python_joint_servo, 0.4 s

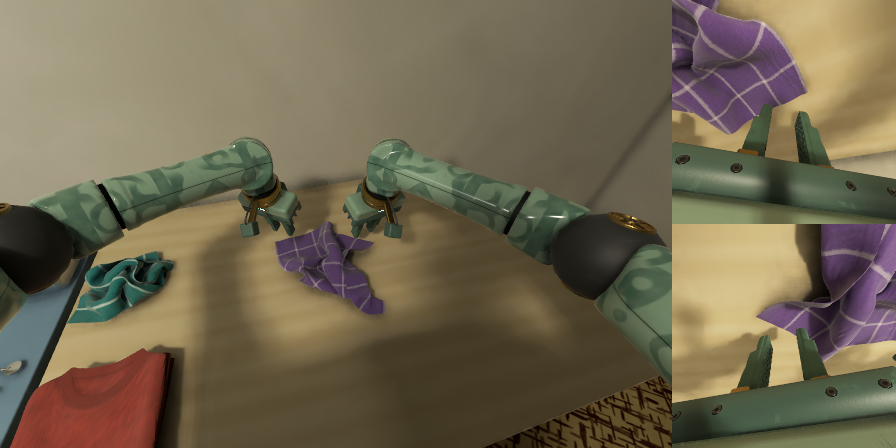R joints 88 13 -81 63 94 -86 47, 668 -61 839, 27 14 -95, -46 89 0, 29. L joints 92 22 -87 67 98 -82 47, 672 120 839, 28 -12 -95, 40 92 0, 28. Torso joints 241. Base. Head 0 42. Camera 192 0 1281, 74 0 -67, 0 -100 0
right.servo_j([1.542, 0.234, -1.407, 1.092, 1.639, -1.503, 0.819])
right.gripper.move(0.029)
left.servo_j([1.601, 0.376, -1.518, 1.167, 1.705, -1.429, 0.819])
left.gripper.move(0.028)
torso.move(0.241)
base.move(0.000, 0.000, 0.000)
head.move(0.001, 0.732)

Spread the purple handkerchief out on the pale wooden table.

right.servo_j([1.487, 0.177, -1.406, 0.969, 1.579, -1.419, 0.729])
left.servo_j([1.537, 0.351, -1.525, 1.123, 1.640, -1.360, 0.786])
